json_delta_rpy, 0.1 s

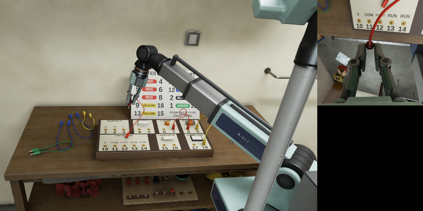R 534 509 286, -5 26 -96, 0 -96 -26, 14. Base. Camera -566 606 884, 86 -18 -49, -15 -98 9

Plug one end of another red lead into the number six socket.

{"arm": {"position": {"x": 8.3, "y": -14.5, "z": -17.8}, "rotation": {"roll": -1.3, "pitch": -4.7, "yaw": 1.1}, "grip": 0.00}}
